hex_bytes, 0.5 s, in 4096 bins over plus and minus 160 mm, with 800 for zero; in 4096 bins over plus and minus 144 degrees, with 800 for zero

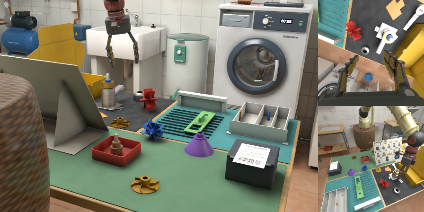R -135 306 1382, 14 98 16, -99 14 0, 84. Base. Camera 491, 1 34 94, 100 -2 0

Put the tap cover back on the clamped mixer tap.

75C6EE86B8327EE4EC5D7800800800
